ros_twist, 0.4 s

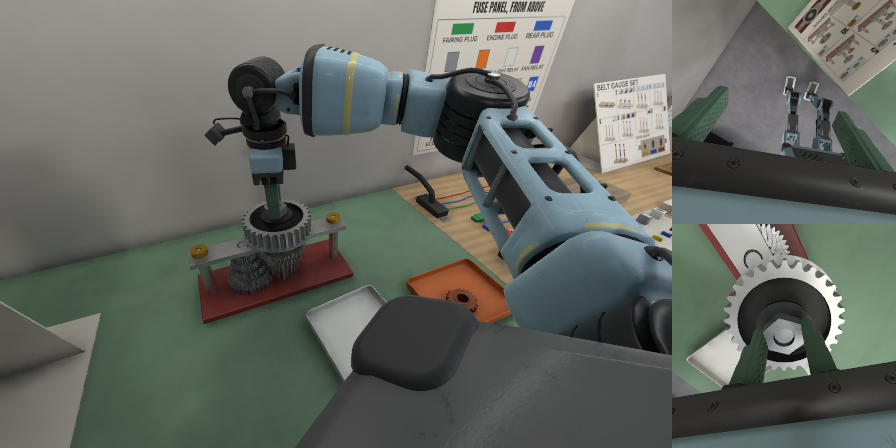R 535 -400 184, 0 0 -100, 69 -73 0, 35. L 425 261 398, 0 0 -100, 0 -100 0, 110. Base. Head -54 36. Camera 153 -71 495, 48 -65 -58, -81 -59 0

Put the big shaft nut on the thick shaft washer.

right_twist: {linear: {x: 0.000, y: 0.000, z: 0.002}, angular: {x: 0.02, y: 0.01, z: 0.00}}
right_gripper: {position: 0.050}
left_twist: {linear: {x: 0.000, y: 0.000, z: 0.000}, angular: {x: 0.00, y: 0.00, z: 0.00}}
left_gripper: {position: 0.110}
cmd_vel: {linear: {x: 0.000, y: 0.000}, angular: {z: 0.000}}
head: {pan: 0.00, tilt: 0.00}
